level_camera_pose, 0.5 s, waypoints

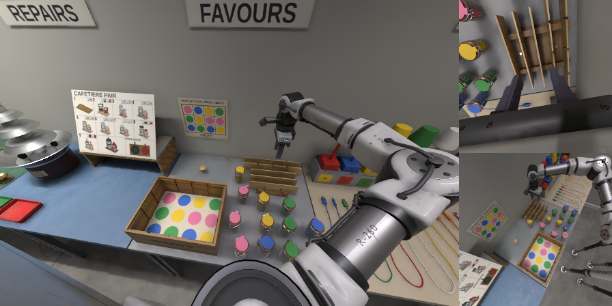R 213 449 505, 1 100 0, 12 0 99, 46. Base. Camera 1412, 0 67 74, 100 0 0
R553612376501600500512500599046 B500500500

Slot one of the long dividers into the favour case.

R553613378501600500515500599043
